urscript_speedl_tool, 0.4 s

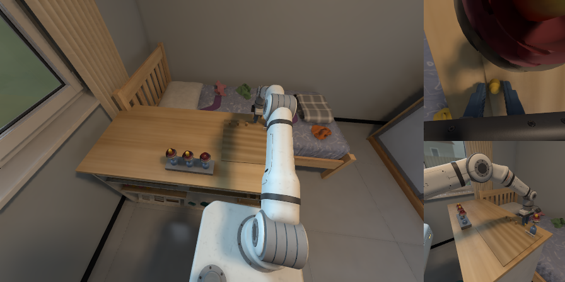R 305 722 746, 1 100 0, -15 0 -99, 27. Base. Camera 757, 0 79 61, 100 0 0

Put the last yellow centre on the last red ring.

speedl(in_tool([0.001, 0.000, 0.004, 0.00, 0.00, 0.00]), a=5)
rq_move(254)
set_base([0.000, 0.000, 0.000])
